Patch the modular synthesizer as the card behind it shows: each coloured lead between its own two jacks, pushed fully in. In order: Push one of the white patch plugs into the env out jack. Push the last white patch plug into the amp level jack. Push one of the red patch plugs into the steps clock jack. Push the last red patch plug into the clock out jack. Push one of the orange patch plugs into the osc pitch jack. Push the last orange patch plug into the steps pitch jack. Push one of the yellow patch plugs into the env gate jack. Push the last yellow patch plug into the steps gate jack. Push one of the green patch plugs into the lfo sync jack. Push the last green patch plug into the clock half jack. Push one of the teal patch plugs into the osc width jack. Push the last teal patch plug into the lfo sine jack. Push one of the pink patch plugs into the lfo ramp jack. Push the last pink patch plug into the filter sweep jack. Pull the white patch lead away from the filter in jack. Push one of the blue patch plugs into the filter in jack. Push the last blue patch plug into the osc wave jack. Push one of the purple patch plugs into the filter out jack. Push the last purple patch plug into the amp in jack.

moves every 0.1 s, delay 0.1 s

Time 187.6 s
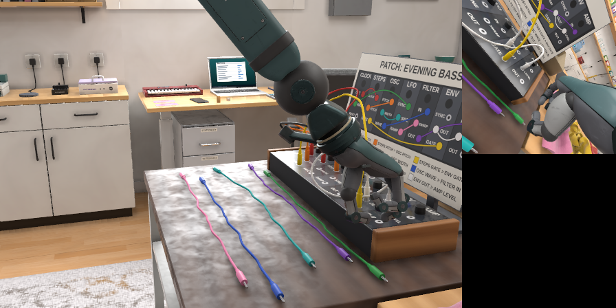C516 R555575402506597475597500524008t518530606i518564608m507544574e461462410

R503519490
R502513493
R501508496
hold
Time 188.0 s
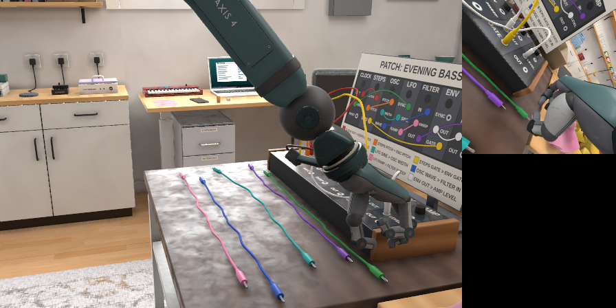C516 R556582398505597475597501522008t518530606i518564608m507544574e464469408

hold
R500501500
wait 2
R498504503
R497509506
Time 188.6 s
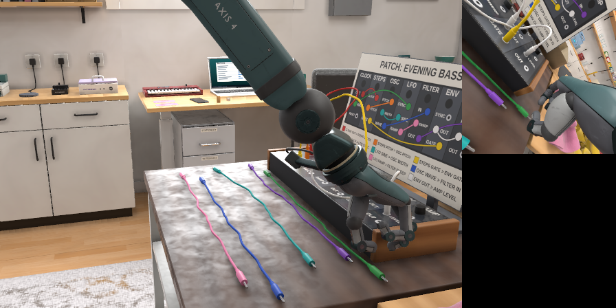C516 R556583398506597475597500522008t518530606i518564608m507544574e464470408

R497516506
R499521503
R500521501
R500516500
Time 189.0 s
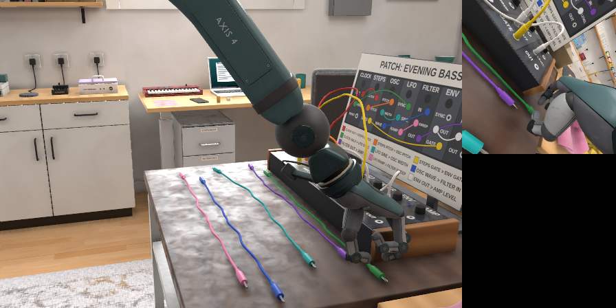C516 R556589400506597475597500523008t518530606i518564608m507544574e466473409

R500510500
R500506500
R500504500
R500503500
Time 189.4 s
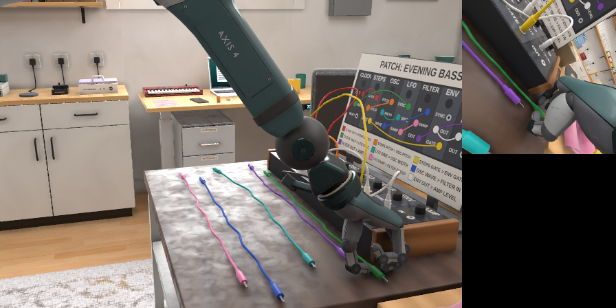C516 R556593400506597475597500523008t518530606i518563608m507544574e467477408

Rt499505500i500495500
hold
Rt500504500
Rt500502500i500495500
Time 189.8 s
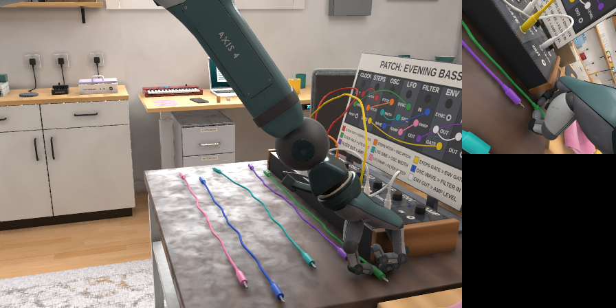C516 R556593400506597475597500523002t517534606i518560608m507544574e467477408

hold
Rt500502500i500495500
Rt501501499i501498499
Rt502507495i502492495m500500497
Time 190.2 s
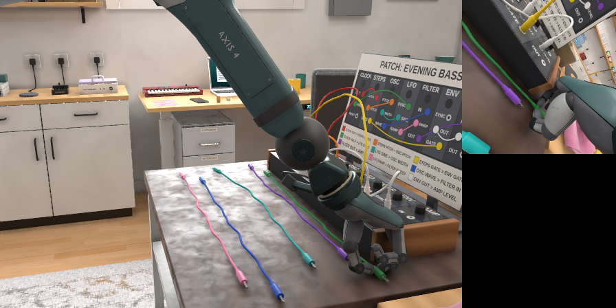C516 R556593400506597475597500523000t517535607i518557608m507544574e467477408

Rt502514491i503487491
Rt502515491i503486490m500500497
Rt501516491i503484490m500500497
Rt501516491m500500497
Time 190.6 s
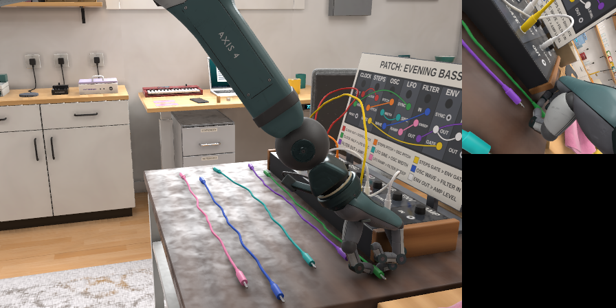C516 R556593400506597475597500523000t519537605i519556607m507544571e467477408

Rm500500497
Rm500500497
hold
Rm500500497
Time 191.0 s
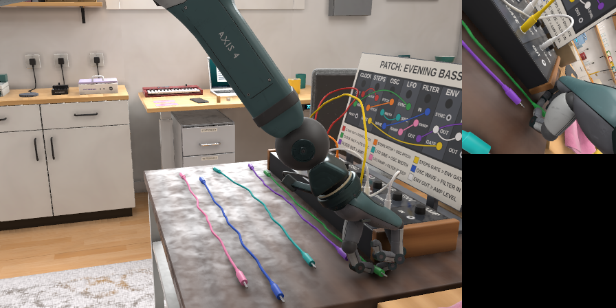C516 R556593400506597475597500523000t518537605i519555607m507544567e467477408

R500501499t501514493i503485491m500500497
R500494499500501499500t501513494i503487492m500500497
R500486500502503498500t501511494m500501498
R501476503505506496500t501509495i502489493m500501498
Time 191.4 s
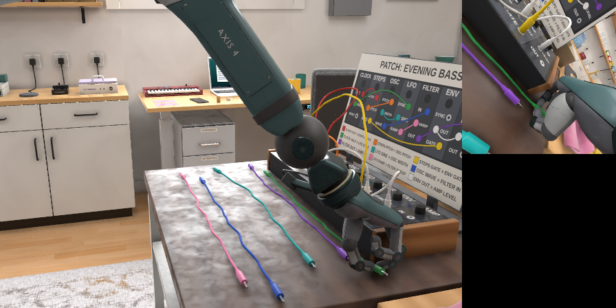C516 R556591400506597476598499522000t518537605i519555608m507544564e467476408

R501470507508509494500t500505498i501493496
R501469511510511493500t500503499i500495497
R501471514512511493500i499495497
R502473516513511492500
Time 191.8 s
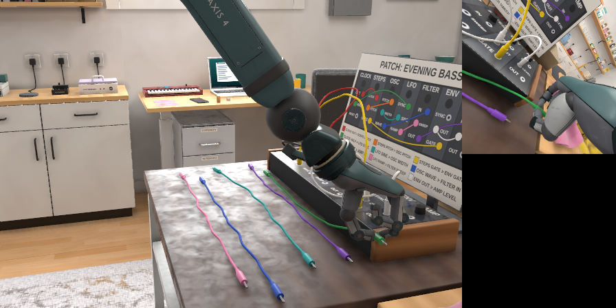C516 R556579404512598487599489508000t517536606i519555608m507545563e463467409

R502475516513511492500
R502477517514511492500
R502478518514510492500
R502479520515510492500
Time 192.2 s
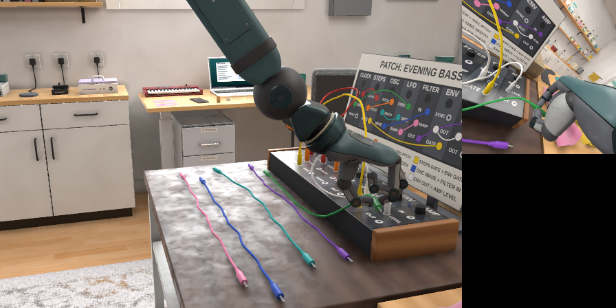C516 R557568411522597503597478489000t517536606i519555608m507545563e460459412

R502481521515509492500
R502483523515508493500
R503484524516508493500
R503487526517507493500
